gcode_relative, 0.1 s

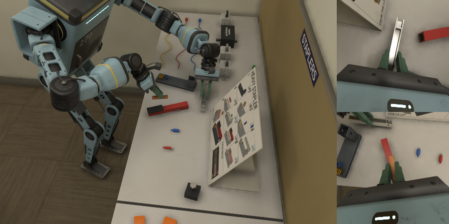R 519 -109 114, 51 23 -83, 56 -82 12, 12. L 669 63 31, 13 -45 -88, -96 -28 1, 19. Base. Camera 1010 -1040 1087, -30 63 -72, 90 44 0

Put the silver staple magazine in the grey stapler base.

T1 G91 G1 X0.0 Y0.0 Z0.0 A0.0 B0.0 C0.0 S7.3
T2 G91 G1 X-1.4 Y0.2 Z16.5 A0.0 B0.0 C2.4 S9.5
